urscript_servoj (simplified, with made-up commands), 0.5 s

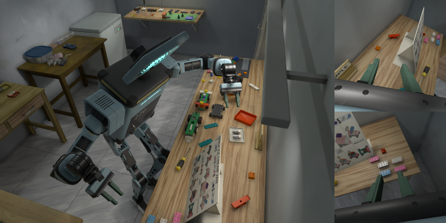R joints 7 50 57 130 -101 93 -3, 372 -492 255, 68 15 -72, 22 -98 0, 32. L joints 93 69 -52 116 -83 57 -8, 530 245 311, 50 -61 -62, -78 -62 -1, 49. Torso joints 422. Base. Camera 866 -758 1127, -48 60 -64, 81 59 -4
right: servoj([0.1197, 0.8791, 0.9935, 2.2760, -1.7704, 1.6267, -0.0565])
right: rq_move(180)
left: servoj([1.6303, 1.2020, -0.9142, 2.0183, -1.4534, 1.0010, -0.1422])
left: rq_move(141)
set_torso([0.422])
set_base([0.000, 0.000, 0.0000])

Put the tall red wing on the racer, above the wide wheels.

right: servoj([0.1194, 0.8799, 0.9928, 2.2756, -1.7711, 1.6269, -0.0562])
left: servoj([1.6304, 1.2025, -0.9144, 2.0200, -1.4552, 0.9999, -0.1405])
set_base([0.031, 0.011, -0.3058])
